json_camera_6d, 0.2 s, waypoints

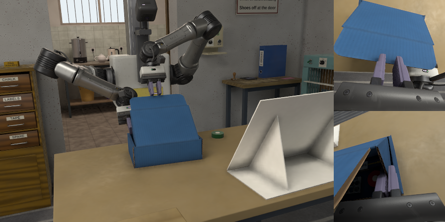R -130 65 1110, 22 68 -70, -98 14 -17, 2. L -44 -72 1153, 16 95 -26, -97 9 -24, 18. Base. Camera 431, -3 -97 -24
{"right": {"position": [-0.130, 0.065, 1.110], "rotation": [0.017, -0.717, -0.697, -0.975, 0.141, -0.169], "gripper": 0.002}, "left": {"position": [-0.044, -0.072, 1.153], "rotation": [0.203, -0.289, -0.936, -0.966, 0.094, -0.239], "gripper": 0.018}, "base": [0.000, 0.000, 0.000]}

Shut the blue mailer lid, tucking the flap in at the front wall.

{"right": {"position": [-0.130, 0.064, 1.110], "rotation": [0.014, -0.716, -0.698, -0.974, 0.147, -0.170], "gripper": 0.000}, "left": {"position": [-0.044, -0.063, 1.159], "rotation": [0.203, -0.289, -0.936, -0.966, 0.096, -0.239], "gripper": 0.019}, "base": [0.000, 0.000, 0.000]}
